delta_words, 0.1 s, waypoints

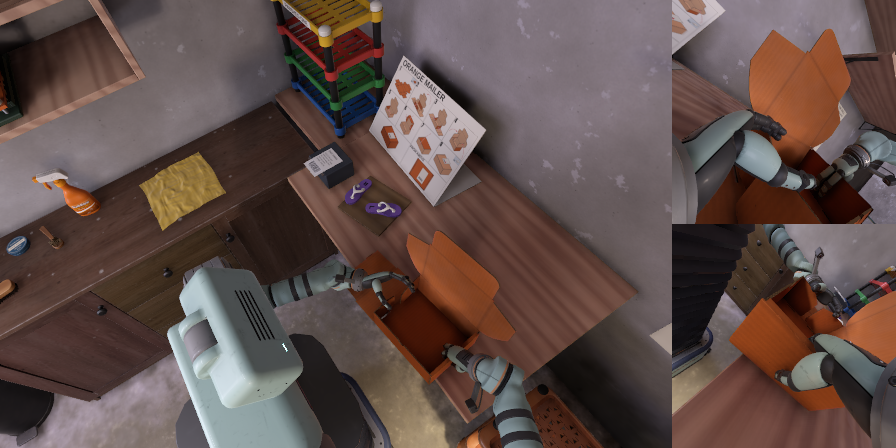R 170 1091 248, 0 100 0, -57 1 82, 3, tips 13 44 102, 18 60 105, 3 61 104. L 45 1035 414, 56 -3 -83, -82 15 -56, 66, tips 18 -2 105, 18 -80 105, 5 -80 105. Base. Camera 1941, -10 84 54, 99 12 0

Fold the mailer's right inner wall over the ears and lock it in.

R down 13 near 1 tipnear 3 tipright 2 close 3t501510495i500487496m501494498 L down 3 away 1 tipaway 0 open 2t495502500i500501501m498500500 B500500500
